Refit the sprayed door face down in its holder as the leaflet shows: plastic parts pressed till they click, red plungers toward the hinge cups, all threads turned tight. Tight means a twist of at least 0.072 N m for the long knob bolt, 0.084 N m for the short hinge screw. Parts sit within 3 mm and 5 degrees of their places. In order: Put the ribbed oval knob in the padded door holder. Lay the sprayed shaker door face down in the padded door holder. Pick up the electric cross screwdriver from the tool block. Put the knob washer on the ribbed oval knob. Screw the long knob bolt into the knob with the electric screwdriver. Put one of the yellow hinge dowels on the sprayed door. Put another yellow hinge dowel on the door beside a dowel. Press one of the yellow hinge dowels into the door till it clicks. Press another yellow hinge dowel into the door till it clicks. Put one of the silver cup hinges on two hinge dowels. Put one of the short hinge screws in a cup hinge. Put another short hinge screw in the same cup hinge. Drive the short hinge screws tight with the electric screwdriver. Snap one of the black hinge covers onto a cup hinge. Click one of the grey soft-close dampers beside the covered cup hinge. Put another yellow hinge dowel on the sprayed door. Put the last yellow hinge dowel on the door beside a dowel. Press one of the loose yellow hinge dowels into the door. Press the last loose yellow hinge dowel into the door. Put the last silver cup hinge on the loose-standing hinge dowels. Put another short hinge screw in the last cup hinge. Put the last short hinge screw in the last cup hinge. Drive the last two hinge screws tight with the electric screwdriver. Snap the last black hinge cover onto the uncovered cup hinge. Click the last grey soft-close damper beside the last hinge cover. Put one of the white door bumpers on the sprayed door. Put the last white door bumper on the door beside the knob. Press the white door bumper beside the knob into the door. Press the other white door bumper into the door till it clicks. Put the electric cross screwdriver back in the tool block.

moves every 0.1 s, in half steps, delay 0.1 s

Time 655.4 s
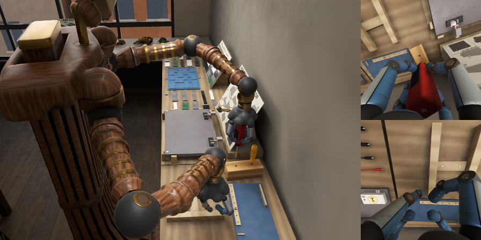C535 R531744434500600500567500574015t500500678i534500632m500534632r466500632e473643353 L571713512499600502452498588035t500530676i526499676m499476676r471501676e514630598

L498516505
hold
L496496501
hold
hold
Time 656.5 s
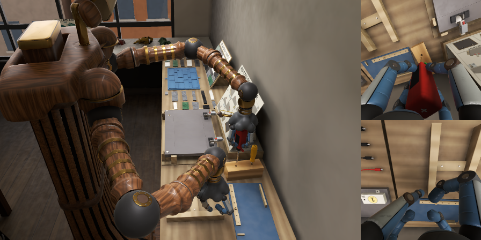C535 R531744434500600500567500574015t500500678i534500632m500534632r466500632e473643353 L572718510500600502453499588035t500530676i526499676m499476676r471501676e514632596

hold
L497496503
R498498505 L496496506
L496496506
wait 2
L495510504
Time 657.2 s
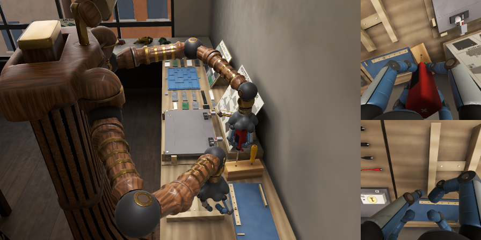C535 R531744435500600500567500574015t500500678i534500632m500534632r466500632e473643353 L571718511500600502453499588035t500530676i526499676m499476676r471501676e514632596

L496522506
L496524506
L497518503
L497516503
L496516501
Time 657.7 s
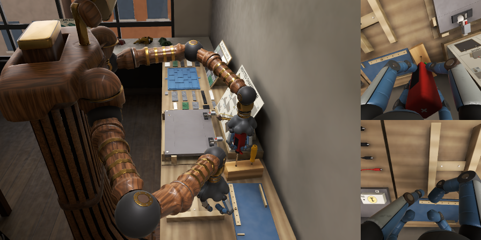C535 R531744434500600500567500574015t500500678i534500632m500534632r466500632e473643353 L571723511500600502453499588035t500530676i526499676m499475676r471501676e514635597

L496522501
L496530501e503520490
L497538503e501518491
L499540503
L496534501
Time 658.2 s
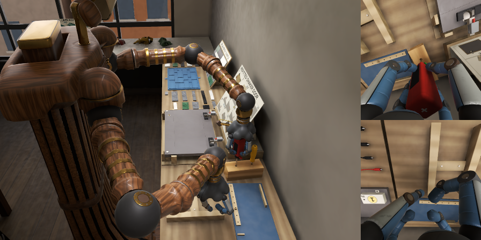C535 R530744434500600500567500574015t500500678i534500632m500534632r466500632e473643353 L571733511500600502453499588035t500530676i526499676m499476676r471501676e515639596

L498520501
L496518501
L496512501
L497504503
hold
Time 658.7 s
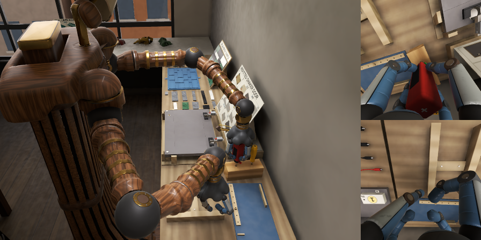C535 R531744434500600500567500574015t500500678i534500632m500534632r466500632e473643353 L571739511500600502453499588035t500530676i526499676m499476676r471501676e515644595

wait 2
Lt499483491i474501484m500524486r527500485
Lt499489495i481501490m500516492r519500491
Lt499493497i487501494m500510495r513500494
Lt499495498i491501495m501506497r510500495
Lt499496498i493501496m500504498r508499496
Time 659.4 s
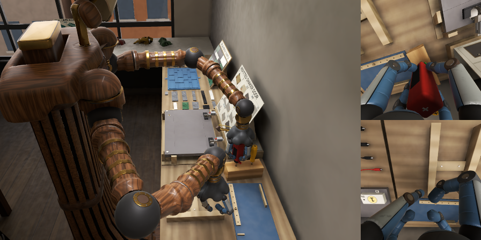C535 R531744434500600500567500574015t500500678i534500632m500534632r466500632e473643353 L571739511500600501453499588037t500532677i527500676m498475676r470501677e515644596

Lt499497499i494501497m500502499r506499497
L496498501t499498499i496500498m500501499r504500498
Lt500499500i498500500m500501500r502500500
Lt500500499i501500500m500501500r500501500
Lt500501500m500499500r499500500
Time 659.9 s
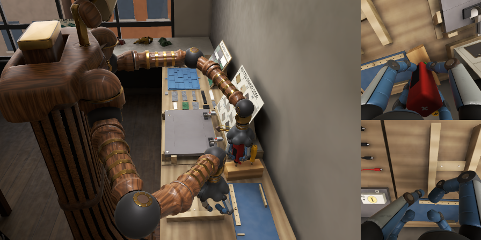C535 R531744434500600500567500574015t500500678i534500632m500534632r466500632e473643353 L571739511500600502453499588040t500533677i528500677m499473677r469501678e515644596

Lt500502499i501500499r499500499
Lt500502500i502500500m500498500r498500500
Lt500506500i508500500m500492500r494500500
Lt500507501i511500501m501487501r491500501
Lt500506501i510500501m501488501
Lt500503501i506500502m501492501r495499501
Li503500501m500496501r497499501
